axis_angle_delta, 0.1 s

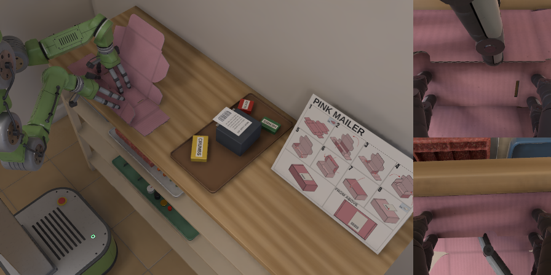R 449 -20 900, 67 -1 -74, 2 100 1, 126, tips 18 -75 147, 18 75 146, -18 75 146, -18 -74 146. L 523 47 875, 2 0 -100, 3 100 0, 126, tips 18 74 146, 18 -75 146, -18 -74 146, -18 75 147. Base. Camera -73 -1092 2110, 42 43 -80, 71 -70 0

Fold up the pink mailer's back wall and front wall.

right position: -0.4 -0.2 0.6; rotation: -0.33 -0.06 -0.94 0.9; thumb: 0.0 0.1 0.0; index: 0.0 -0.1 0.1; middle: 0.0 -0.3 0.1; ring: 0.0 0.1 0.1
left position: -0.3 0.2 -0.8; rotation: -0.10 0.98 0.14 0.8; gripper: 11.8; thumb: 0.0 -0.4 0.2; index: 0.0 0.1 0.0; middle: 0.0 0.1 0.0; ring: 0.0 -0.3 0.1
base: 0.0 0.0 0.0
